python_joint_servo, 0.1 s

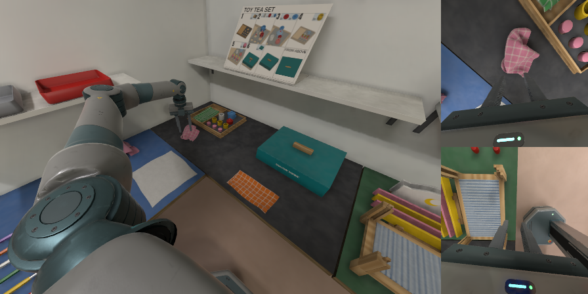R joints 112 79 -99 135 -77 95 -22, 393 -389 982, 0 3 -100, -98 21 1, 36. L joints 92 70 -103 67 -85 79 46, 579 689 843, 1 1 -100, 77 -64 0, 52. Torso joints 646. Base. Head 38 42. Camera 120 52 1378, 58 46 -67, 62 -79 0
right.servo_j([1.952, 1.384, -1.723, 2.350, -1.349, 1.656, -0.384])
right.gripper.move(0.036)
left.servo_j([1.609, 1.225, -1.806, 1.167, -1.487, 1.382, 0.807])
left.gripper.move(0.052)
torso.move(0.646)
base.move(0.000, 0.000, 0.000)
head.move(0.663, 0.734)

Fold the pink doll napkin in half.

right.servo_j([1.949, 1.385, -1.725, 2.351, -1.353, 1.653, -0.385])
left.servo_j([1.616, 1.221, -1.823, 1.170, -1.479, 1.373, 0.630])
torso.move(0.648)
head.move(0.662, 0.734)
